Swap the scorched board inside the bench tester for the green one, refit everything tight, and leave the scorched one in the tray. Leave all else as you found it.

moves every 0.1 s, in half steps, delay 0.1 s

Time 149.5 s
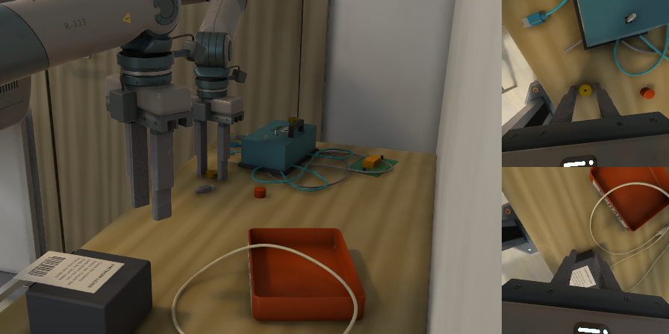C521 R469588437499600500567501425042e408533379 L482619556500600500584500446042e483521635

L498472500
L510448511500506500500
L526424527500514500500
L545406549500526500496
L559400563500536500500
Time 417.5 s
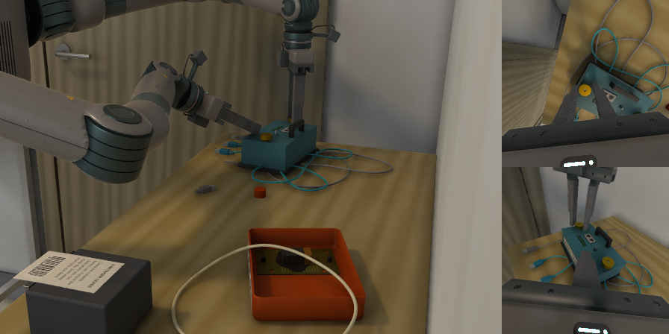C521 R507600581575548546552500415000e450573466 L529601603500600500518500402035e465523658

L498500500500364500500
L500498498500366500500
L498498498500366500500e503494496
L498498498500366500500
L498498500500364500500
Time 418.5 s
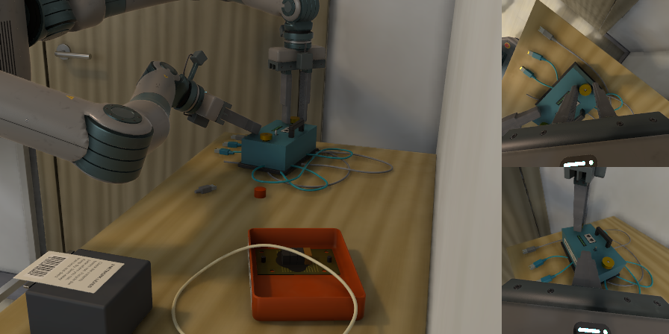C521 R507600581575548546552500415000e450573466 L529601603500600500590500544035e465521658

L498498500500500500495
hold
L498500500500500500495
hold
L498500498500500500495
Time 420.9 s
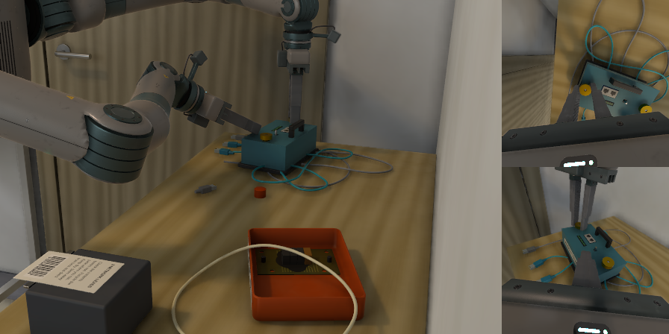C521 R507600581575548546552500415000e450573466 L529601603500600500502500400025e465523658

L498500498500636500500
L498500498500636500500
L498500498500636500500
L498500498500636500500e505502495
L498500498500638500500
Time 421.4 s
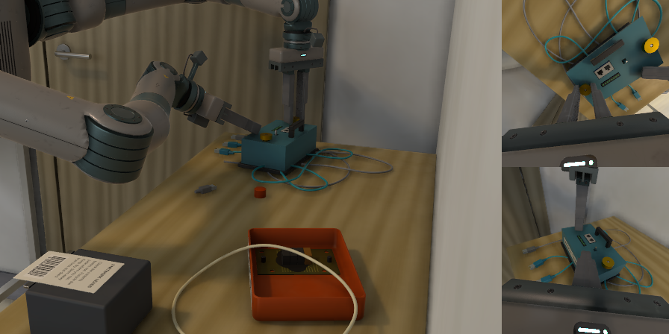C521 R507600581575548546552500415000e450573466 L529601604500600500413500451025e464524658

L498500498500638500500
L498500498500636500500
L498500498500636500500e505502495
L498500498500636500500
L498500498500636500500
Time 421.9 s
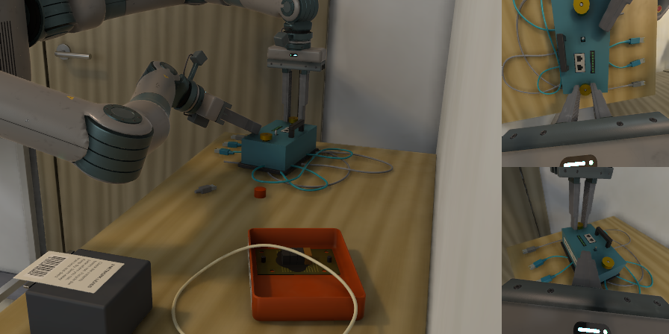C521 R507600581575548546552500415000e450573466 L529601603500600500411500545025e464525658

L498500498500636500500e505502495
L498500498500636500500
L498500498500636500500
L498500498500630500500e505500495
L498500498500594500500
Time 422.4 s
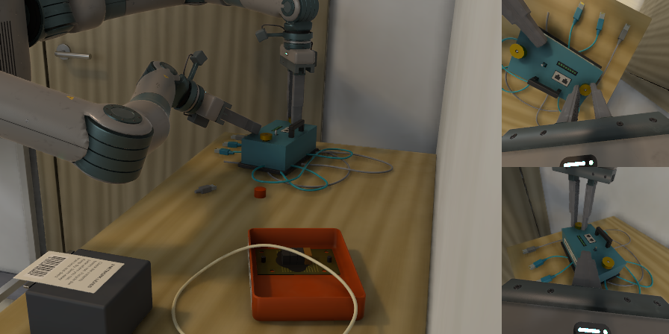C521 R507600581575548546552500415000e450573466 L529602603500600500478500598025e464525658

hold
hold
hold
hold
hold
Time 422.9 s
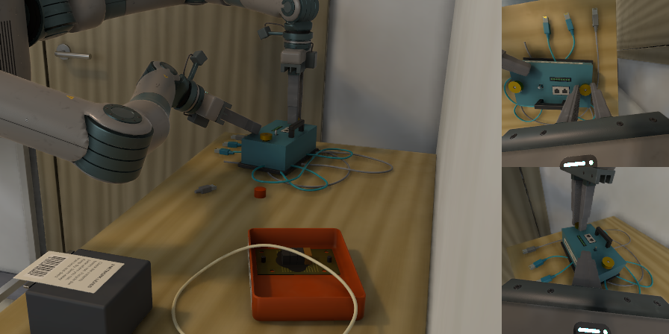C521 R507600581575548546552500415000e450573466 L529602603500600500529500596025e465525658

L498500498500500500510
hold
hold
L500498500
L500498500500476500500
L500498500500434500500
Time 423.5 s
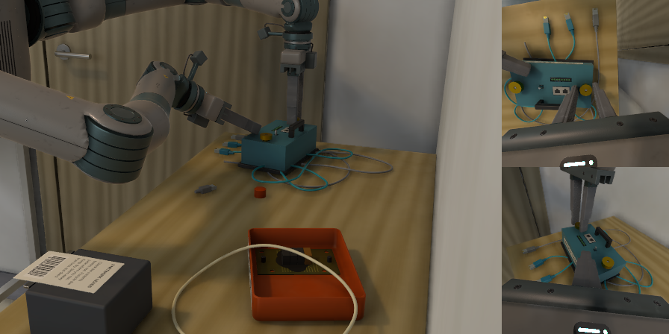C521 R507600581575548546552500415000e450573466 L529602603500600500529500596035e465525658

L498498500500396500500
L498498500500374500500e502496498
L498498500500368500500
L500498498502366500500
L498498498502366500500
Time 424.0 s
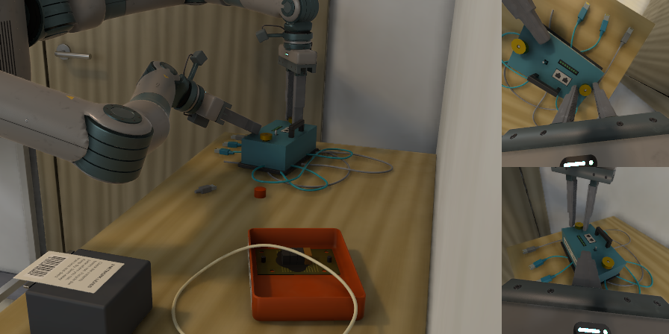C521 R507600581575548546552500415000e450573466 L529602604500600500472500596035e464525658

L498498498500366500500e503494496
L498498500500364500500
L500498500500364500500
L500498500500364500500
L500500500500366500500e502496498
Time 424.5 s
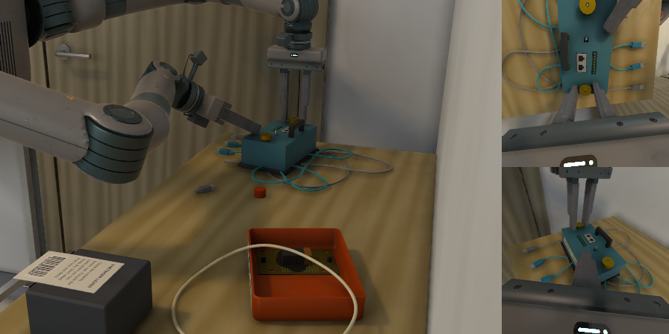C521 R507600581575548546552500415000e450573466 L529601603500600500402500520035e464524658

L498500498500366500500
L498498498500366500500
L498498498500364500500
L498498500500364500500e503492496
L498500500500364500500
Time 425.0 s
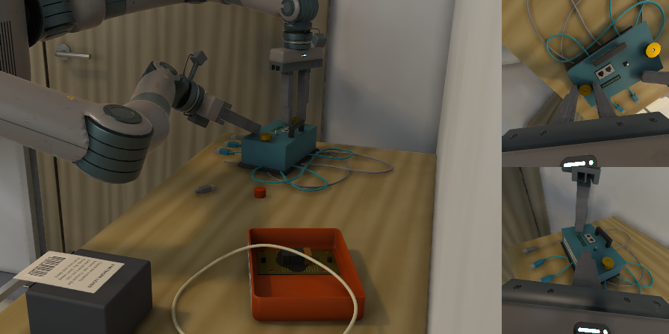C521 R507600581575548546552500415000e450573466 L529602603500600500429500430035e464524658

L500498500500366500500
L500498498500366500500
L498498500500366500500e505500495
L498498500500364500500
L498498500500364500500e502496498
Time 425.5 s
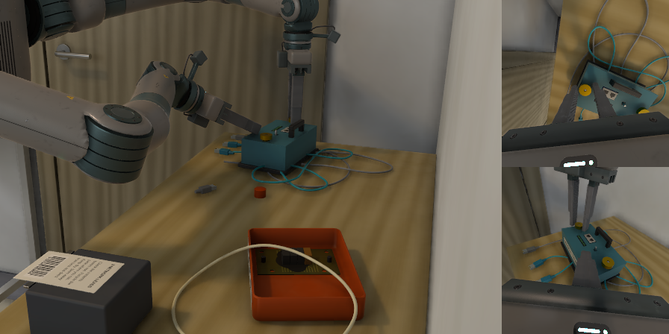C521 R507600581575548546552500415000e450573466 L529602603500600500518500402035e465523658

L498498498500364500500
L500498498500366500500e503494496
L500500498500390500500
L500500500500430500500
hold
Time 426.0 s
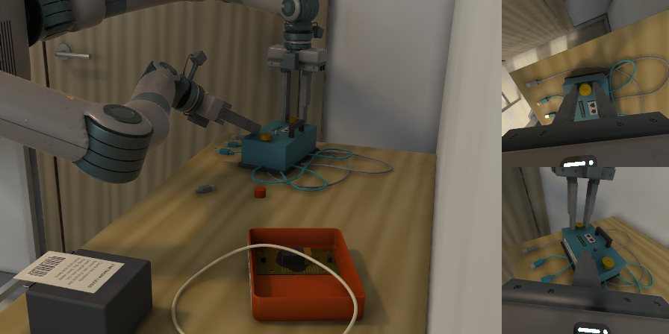C521 R507600581575548546552500415000e450573466 L529602603500600500591500458035e465522658

L498498500
L498498498500498500495
L498498498
L498498498500500500495
hold
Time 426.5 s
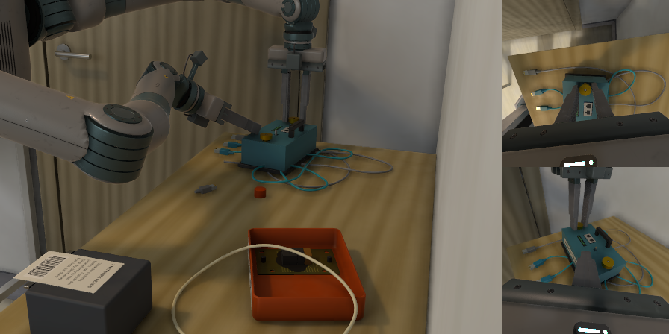C521 R507600581575548546552500415000e450573466 L529602603500600500596500472030e465522658

L498498500500502500495
hold
L498498500500500500495
L498498500500500500504
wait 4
L500500500
hold
hold
L500500500500544500500
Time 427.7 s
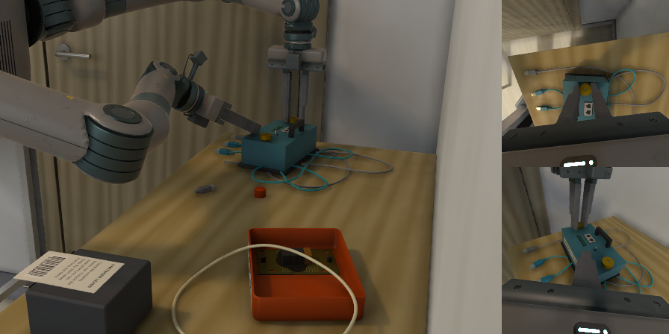C521 R507600581575548546552500415000e450573466 L529602603500600500596500471025e465522658

L498500500500588500500e500500500
L498500502500622500500
L500500502500632500500
L500502500500634500500e500502500
L500502500500634500500
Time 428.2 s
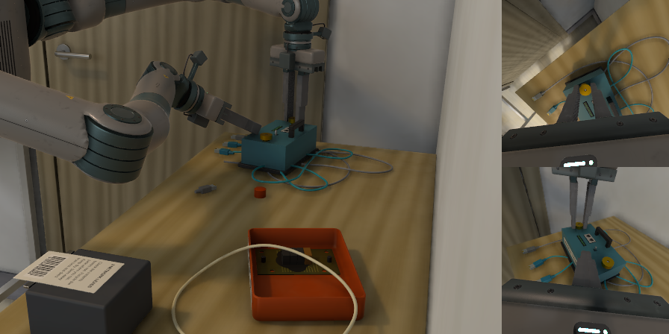C521 R507600581575548546552500415000e450573466 L529602603500600500564500423025e465523658

L500502500500636500500
L500502500500636500500e500502500
L500502500500636500500
L500502500500636500500
L500502500500636500500
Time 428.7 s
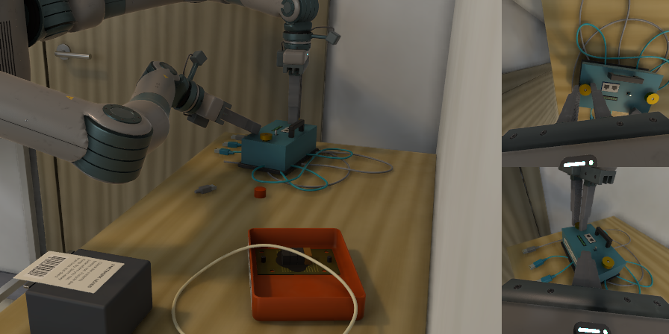C521 R507600581575548546552500415000e450573466 L529602603500600500481500402025e465523658

L500502500500636500500e504504497
L500502500500634500500
L500504500500634500500
L500504500500636500500e502498498
L500504500500636500500
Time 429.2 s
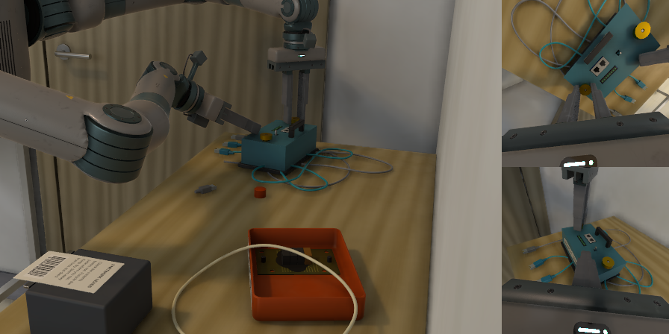C521 R507600581575548546552500415000e450573466 L529602604500600500408500461025e465524658

L498504500500636500500
L498504500500636500500
L498504500500636500500e504504497
L498504500500636500500
L498504500500636500500
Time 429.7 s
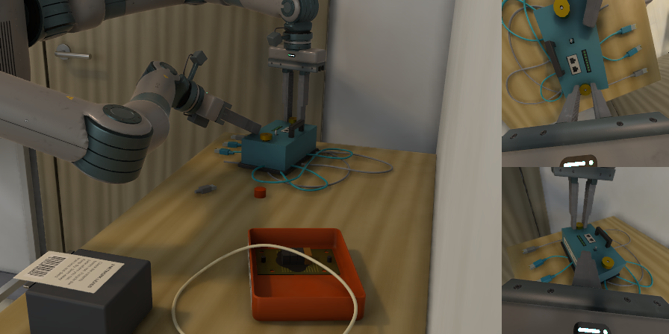C521 R507600581575548546552500415000e450573466 L529602604500600500423500563025e464525658

L498506500500628500500
L498506500500592500500
L498506500500550500500
hold
hold
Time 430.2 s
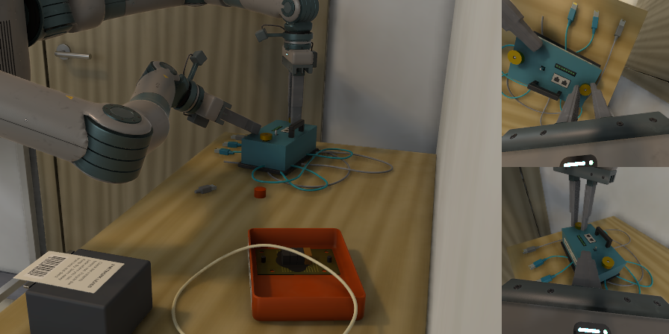C521 R507600581575548546552500415000e450573466 L529602603500600500489500599025e465526658

hold
hold
L498506500500536500500e503494496
L498506500500562500500
L498506500502560500500
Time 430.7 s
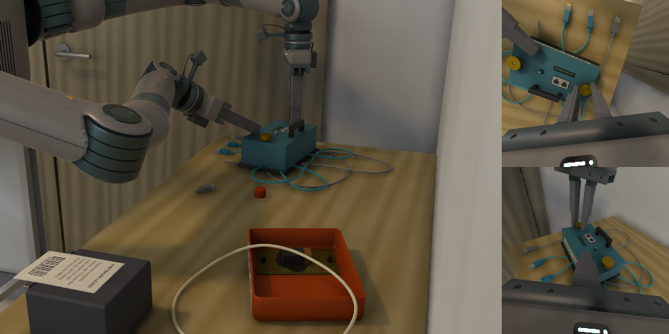C521 R507600581575548546552500415000e450573466 L529602603500600500500500600025e465525658

L498506500502536500500
hold
L498506500500506500500
hold
hold
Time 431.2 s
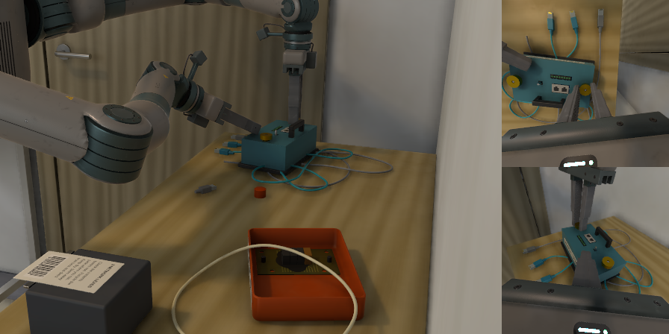C521 R507600581575548546552500415000e450573466 L529602603500600500521500598025e465525658

hold
L498506500500536500500
L498506500500564500500
L498506500500562500500
hold
hold
